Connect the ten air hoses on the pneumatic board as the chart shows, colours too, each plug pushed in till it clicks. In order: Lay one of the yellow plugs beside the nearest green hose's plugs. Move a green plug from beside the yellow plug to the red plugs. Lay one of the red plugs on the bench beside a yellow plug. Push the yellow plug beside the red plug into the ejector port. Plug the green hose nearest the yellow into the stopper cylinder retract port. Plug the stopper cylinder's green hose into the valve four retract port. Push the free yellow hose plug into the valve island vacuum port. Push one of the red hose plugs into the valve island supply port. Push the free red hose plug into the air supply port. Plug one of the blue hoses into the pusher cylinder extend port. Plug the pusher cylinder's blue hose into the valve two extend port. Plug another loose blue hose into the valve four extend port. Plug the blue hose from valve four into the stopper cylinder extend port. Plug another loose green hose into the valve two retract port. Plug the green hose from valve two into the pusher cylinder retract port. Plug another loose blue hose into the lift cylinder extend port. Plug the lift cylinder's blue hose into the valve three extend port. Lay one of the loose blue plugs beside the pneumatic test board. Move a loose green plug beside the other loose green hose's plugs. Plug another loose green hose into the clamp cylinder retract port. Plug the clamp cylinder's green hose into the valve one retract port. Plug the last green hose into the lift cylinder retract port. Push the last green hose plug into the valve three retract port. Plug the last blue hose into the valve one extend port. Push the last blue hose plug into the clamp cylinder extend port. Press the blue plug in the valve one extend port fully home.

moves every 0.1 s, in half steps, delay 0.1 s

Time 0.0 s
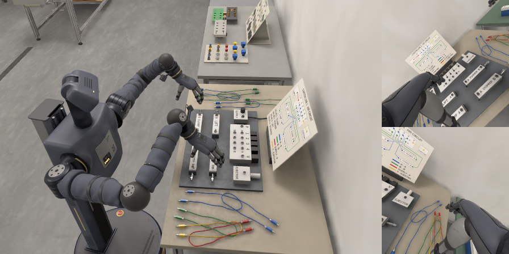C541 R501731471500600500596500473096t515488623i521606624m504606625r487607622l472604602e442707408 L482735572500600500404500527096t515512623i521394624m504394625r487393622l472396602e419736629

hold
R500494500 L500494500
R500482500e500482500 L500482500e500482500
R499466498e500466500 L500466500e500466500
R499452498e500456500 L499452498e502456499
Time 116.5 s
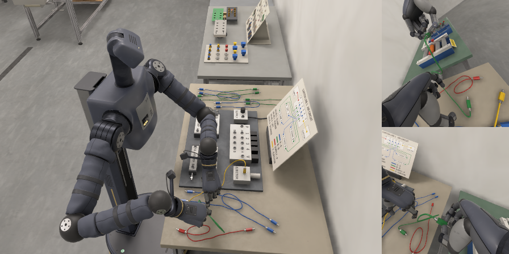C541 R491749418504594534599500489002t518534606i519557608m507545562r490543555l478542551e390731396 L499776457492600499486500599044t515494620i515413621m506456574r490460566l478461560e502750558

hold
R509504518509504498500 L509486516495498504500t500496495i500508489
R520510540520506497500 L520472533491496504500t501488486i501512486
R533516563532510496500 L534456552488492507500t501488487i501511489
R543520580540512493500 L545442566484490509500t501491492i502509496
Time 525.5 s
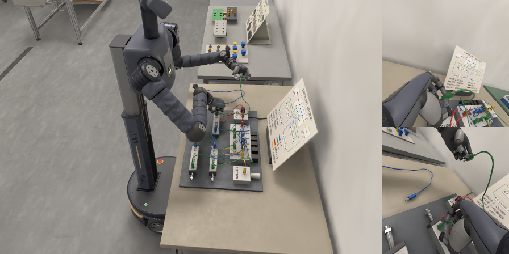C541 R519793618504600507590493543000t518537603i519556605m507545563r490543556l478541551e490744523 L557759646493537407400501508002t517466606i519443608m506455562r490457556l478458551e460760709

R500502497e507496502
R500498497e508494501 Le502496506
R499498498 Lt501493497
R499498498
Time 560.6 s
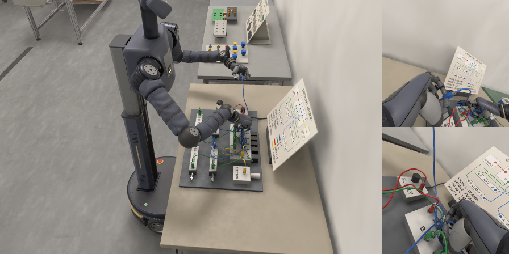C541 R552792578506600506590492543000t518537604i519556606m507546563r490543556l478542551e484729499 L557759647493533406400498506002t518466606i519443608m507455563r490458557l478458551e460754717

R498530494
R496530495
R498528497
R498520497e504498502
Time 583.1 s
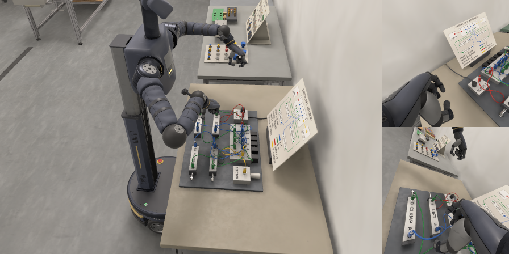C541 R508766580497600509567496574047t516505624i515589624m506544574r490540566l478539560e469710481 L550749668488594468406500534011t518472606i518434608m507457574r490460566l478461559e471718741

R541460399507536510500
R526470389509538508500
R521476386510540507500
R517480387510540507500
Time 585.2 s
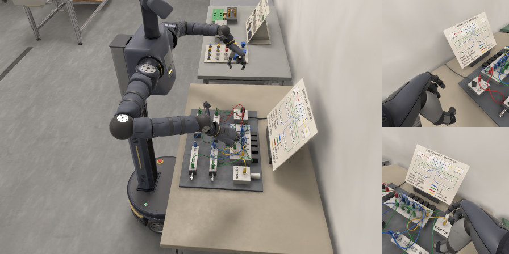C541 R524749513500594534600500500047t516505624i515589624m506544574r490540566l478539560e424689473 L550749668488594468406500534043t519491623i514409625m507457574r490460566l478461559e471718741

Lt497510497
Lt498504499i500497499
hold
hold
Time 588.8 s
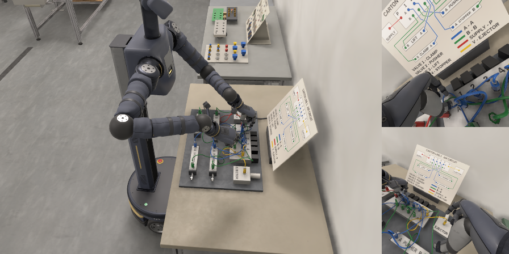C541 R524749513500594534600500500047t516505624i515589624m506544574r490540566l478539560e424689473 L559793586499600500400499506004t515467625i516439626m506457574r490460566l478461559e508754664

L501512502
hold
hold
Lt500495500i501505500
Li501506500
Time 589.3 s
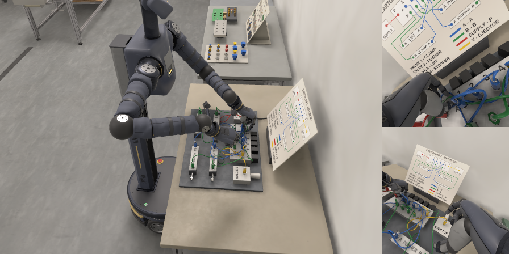C541 R524749513500594534600500500047t516505624i515589624m506544574r490540566l478539560e424689473 L560795586500600500400500506004t515467625i516439626m506457574r490460566l478461559e507754664

Lt500494500i501506500
Lt500494500i501506500
Lt500495500i501506499
Lt500493499i501507498
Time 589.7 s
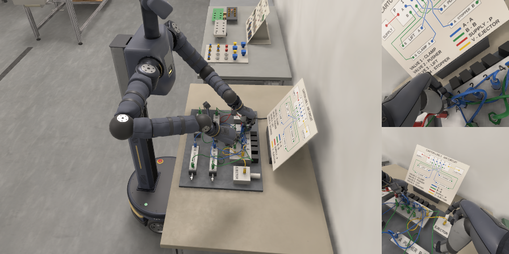C541 R524749513500594534600500500047t516505624i515589624m506544574r490540566l478539560e424689473 L560795586500600500400500506000t515462625i516444626m506457574r490460566l478461559e507754664

Lt500493499i501507498
Lt500495499i500504499
Lt500492497i501510497m501500499r500500499
Lt501486494i502516494m501500497r500500497l501500497
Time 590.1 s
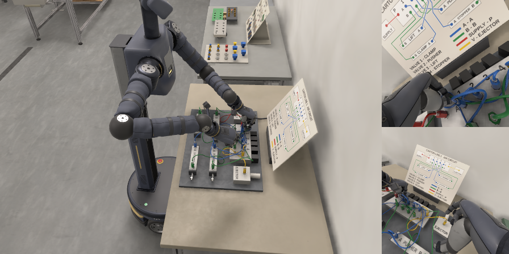C541 R524749513500594534600500500047t516505624i515589624m506544574r490540566l478539560e424689473 L560795586500600500400500506000t515459626i516444627m506457574r490460566l478461559e507754664

L505498496t501482493i503519493
L511496494502502499500m500500497r500500497
L516496491m500500497r500500497l501499497
L518496487m500500497
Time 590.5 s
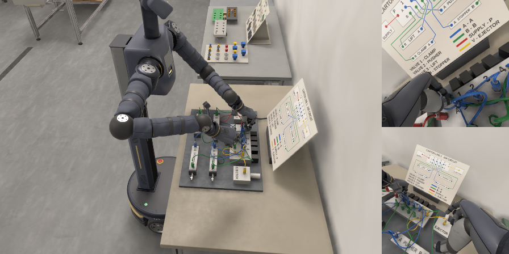C541 R524749513500594534600500500047t516505624i515589624m506544574r490540566l478539560e424689473 L561794586500600500400500506000t515460625i516446626m507457571r490460563l479461557e507754663

L519496483m500500497r500500497
L518496484m500500497r499500497l500500498
L516498485m500500497l500500498
L513498485m500500497r500499498l500500498
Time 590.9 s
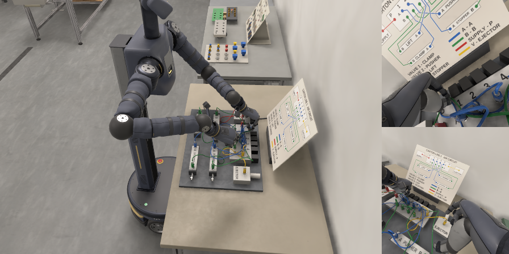C541 R524749513500594534600500500047t516505624i515589624m506544574r490540566l478539560e424689473 L564794582500600500400500507000t515461625i516446626m507457567r490460559l479460554e509752659

L512500486m500500497r500499498l500499498
L510500487m500499498
Lr500499499
Lm500499499l500499500
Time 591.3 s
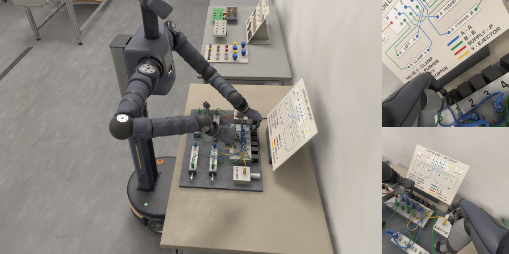C541 R523749513500594534600500500047t516505624i515589624m506544574r490540566l478539560e424689473 L567794580500600500400500507000t515461625i516446626m507456564r490459557l479459551e510751655

Lr500498499
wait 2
L502504499
L502506499
L500508500t501488496i502511496m500500502r499501502l500501501
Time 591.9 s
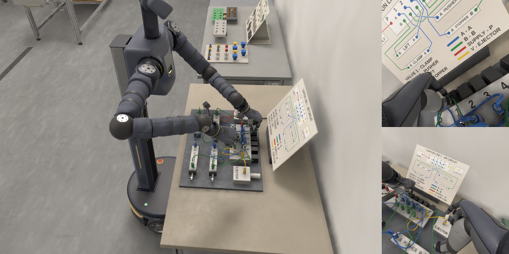C541 R523749513500594534600500500047t516505624i515589624m506544574r490540566l478539560e424689473 L567794579500600500400500507000t515461625i516446626m507455563r490457556l478458551e510751655

Lt500499498i500500498m500501506r500501504l501503503
Lt500507499i499492499m500503509r500503507l501502507
Lt500509499i499492499m500501509r500502507
Lt500509500i499491500r500501505l500500504
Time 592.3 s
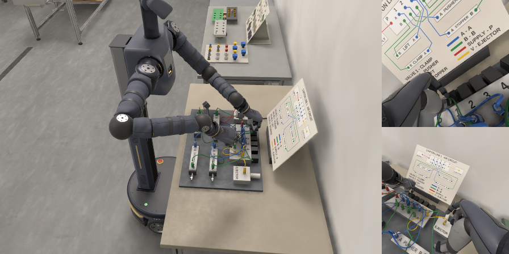C541 R523749513500594534600500500047t516505624i515589624m506544574r490540566l478539560e424689473 L567794579500600500400500507000t515462624i516445625m507457569r490459560l479461555e510751655

Lt501508500i499492500l500500502
Lt501506501i499494501r500500502
Lt501507501i499493501
L500498500e505496504
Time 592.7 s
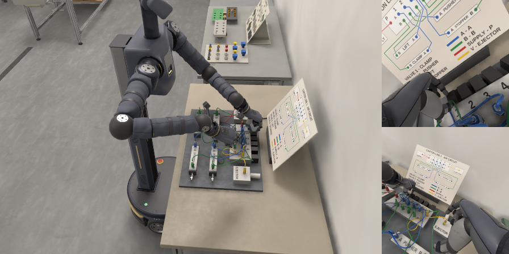C541 R523749513500594534600500500047t516505624i515589624m506544574r490540566l478539560e424689473 L567794579500600500400500507008t515470624i516438624m507457574r490460565l479461559e510751655

L500488500t501503500i499492501e508494504
L501474502t501501500i500498501e508492504
L500460500t501500500i500502500e510490503
L500448500t500498500i500504500
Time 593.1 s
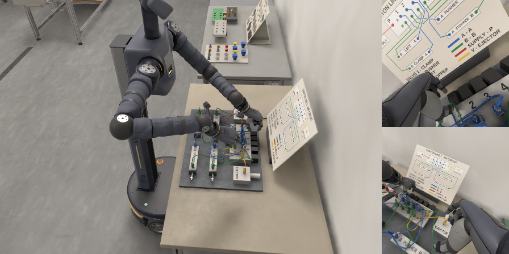C541 R524749513500594534600500500047t516505624i515589624m506544574r490540566l478539560e424689473 L567791579500600500400500507017t515476624i515430626m507457574r490460566l479461559e511750656

L498440501
L500432500t500497500
L499430508498500501500t501497500
L491432547495500504500t501497500
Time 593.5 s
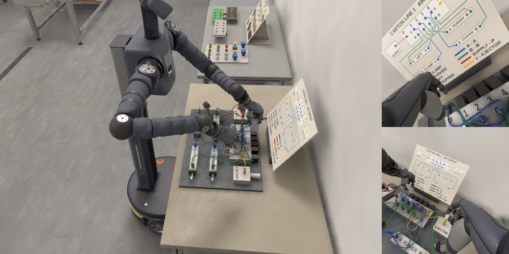C541 R524749513500594534600500500047t516505624i515589624m506544574r490540566l478539560e424689473 L567779579500600500400500507014t515474625i515434626m507457574r490460566l479461559e514747655

L482438592491502504500t500498500e504502588
L476452617489502506500e492506612
L476464624490502507500
L476474621489504508500
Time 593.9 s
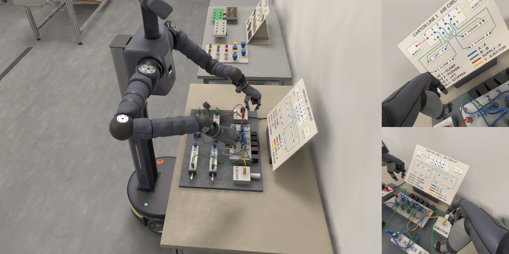C541 R524749513500594534600500500047t516505624i515589624m506544574r490540566l478539560e424689473 L564765595498600494400499508011t515472625i515434626m507457574r490460566l479461559e515747671

L476476617489504508500
L476474617490504507500
L476474621489506506500
L476476621488510507500e440466626
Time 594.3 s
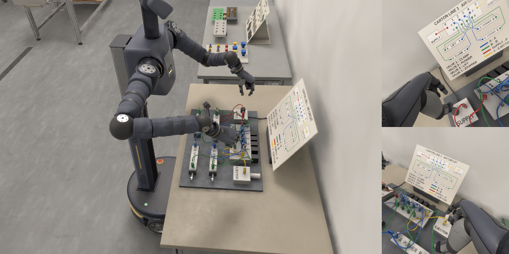C541 R524749513500594534600500500047t516505624i515589624m506544574r490540566l478539560e424689473 L559759620493599486401494511011t515472625i515434626m507457574r490460566l479461559e507747695

L476476621486512505500e429454624
L478476620486514501500
L480478616484516499500
L482480605486516498500
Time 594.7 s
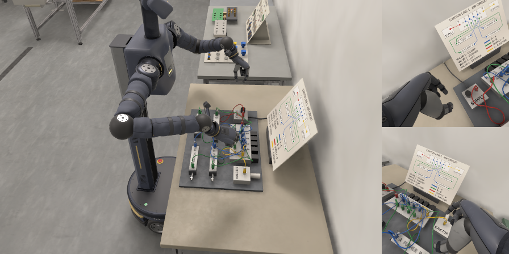C541 R524749513500594534600500501047t516505624i515589624m506544574r490540566l478539560e424689473 L553754646489597477402494520011t515472625i515434626m507457574r490460566l479461559e491738722

L486482591486516495500e415434570
L491488567489514496500e434456542
L497492545492510496500e457474523
L500496523e479492509
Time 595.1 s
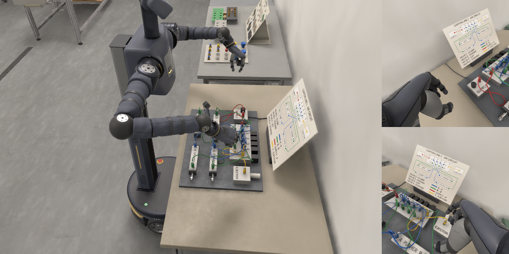C541 R523749513500594534600500501047t516505624i515589624m506544574r490540566l478539560e424689473 L550750664489595470405499530011t515472625i515434626m507457574r490460566l479461559e473724738

Le494500502
hold
L500500500
hold
Lt500504501i500495501
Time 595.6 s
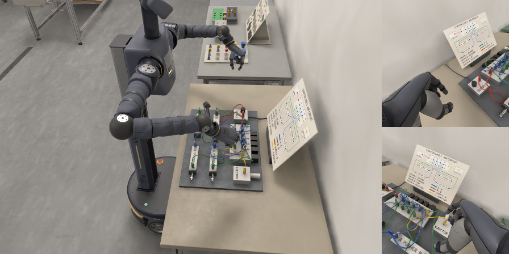C541 R524749513500594534600500500047t516505624i515589624m506544574r490540566l478539560e424689473 L550749668489594468406500534011t515472625i515434626m507457574r490460566l479461559e470723740

Lt499516502i499481502
Lt500530501i500469500
Lt500534498i500468497
Lt501525496i501479496
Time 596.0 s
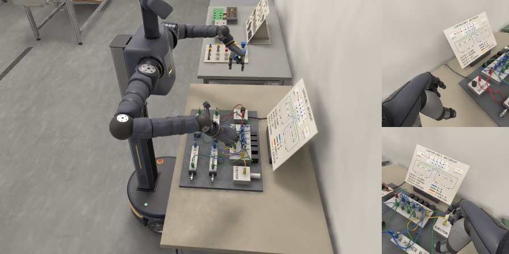C541 R524749513500594534600500500047t516505624i515589624m506544574r490540566l478539560e424689473 L550749668489594468406500533046t515494627i514409627m507457574r490460566l479461559e470723739

hold
hold
hold
L501506482502502499500t500492501i500504501
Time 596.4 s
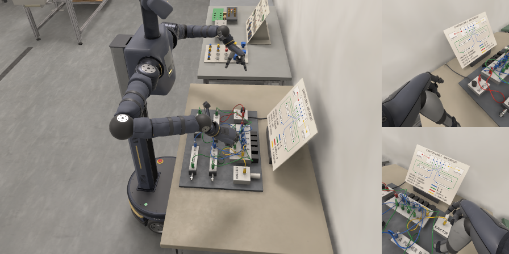C541 R524749513500594534600500500047t516505624i515589624m506544574r490540566l478539560e424689473 L550749668489594468406500533072t515512623i515394624m507457574r490460566l479461559e470723739

L505514456503504498500t500485501i500511502
L507522430505506496500t500485499i500511501
L511528409506508495500t500488494i500513495
L512532393508510494500t500488486i500512490
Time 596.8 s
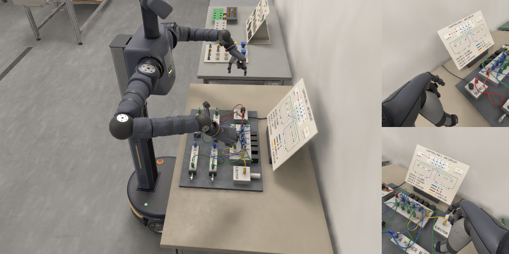C541 R523749513500594534600500500047t516505624i515589624m506544574r490540566l478539560e424689473 L551753657490595471407501537050t515496623i515406625m507457574r490460566l479461559e476726737

L513532385508510494500t501490485i501513483
L513534385508510494500t501489488i501511487
L513534385507510492500t501488494i501510493
L512534383507510492500t501490498i501510499
